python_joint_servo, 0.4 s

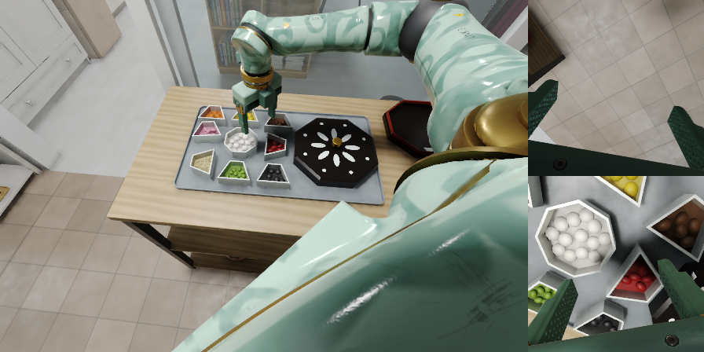R joints 85 59 -88 100 -129 98 13, 488 -324 106, -1 0 -100, -1 -100 0, 81. L joints 16 85 -20 130 107 -99 72, 342 384 120, 0 0 -100, 0 100 0, 110. Torso joints 288. Base. Camera 139 -44 549, 40 -34 -85, -65 -76 0
right.servo_j([1.487, 1.028, -1.538, 1.752, -2.247, 1.710, 0.220])
right.gripper.move(0.081)
left.servo_j([0.274, 1.480, -0.356, 2.260, 1.876, -1.734, 1.258])
left.gripper.move(0.110)
torso.move(0.288)
base.move(0.000, 0.000, 0.000)

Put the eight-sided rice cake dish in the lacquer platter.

right.servo_j([1.469, 0.947, -1.538, 1.688, -2.257, 1.692, 0.239])
